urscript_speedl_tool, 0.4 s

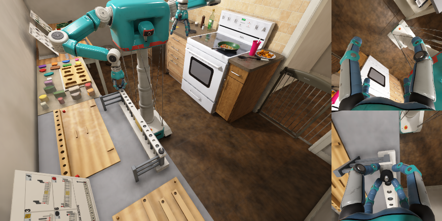R -296 605 864, -1 100 0, 93 1 -36, 39, tips 0 -28 123, 24 0 123, 0 24 123, -24 0 123. L 108 318 1108, 0 100 0, -85 0 -52, 126, tips 0 73 123, 73 0 123, 0 -73 123, -73 0 123. Base. Camera 764, 2 69 72, 100 -3 0

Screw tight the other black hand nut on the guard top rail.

speedl(in_tool([0.001, -0.001, -0.002, 0.00, 0.00, 0.00]), a=5) # right
rq_move(187) # right
set_thumb([0.000, 0.007, 0.000]) # right
set_index([0.003, 0.000, 0.001]) # right
set_middle([0.000, 0.003, 0.001]) # right
set_ring([-0.003, 0.000, 0.001]) # right
speedl(in_tool([0.000, 0.000, 0.000, 0.00, 0.00, 0.00]), a=5) # left
rq_move(0) # left
set_thumb([0.000, 0.000, 0.000]) # left
set_index([0.000, 0.000, 0.000]) # left
set_middle([0.000, 0.000, 0.000]) # left
set_ring([0.000, 0.000, 0.000]) # left
set_base([0.000, 0.000, 0.000])
